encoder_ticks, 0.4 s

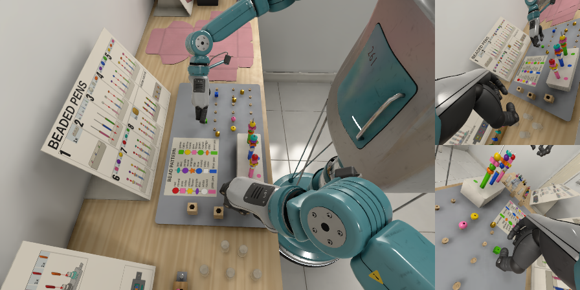R joints 63 30 -78 68 101 -55 -65, 504 -119 45, 0 1 -100, 4 100 1, 13, tips 17 27 107, 17 67 107, 7 43 74. L joints 84 79 -91 135 60 -51 35, 393 250 212, 0 0 -100, -86 51 0, 13, tips 17 -27 106, 17 -66 107, 6 -44 74. Torso joints 359. Base. Camera 438 398 660, 2 -55 -84, -100 -3 -1
2767,2394,1162,2824,3194,1424,1311,13,17,27,107,17,67,107,7,43,74,3005,2948,1018,3589,2734,1462,2441,13,17,-27,106,17,-66,107,6,-44,74,359,0,0,2048

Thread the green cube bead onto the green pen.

2765,2386,1164,2806,3197,1414,1290,14,18,27,106,17,67,107,7,43,73,3005,2948,1018,3589,2734,1462,2441,13,17,-28,106,17,-66,107,6,-44,73,359,0,0,2048
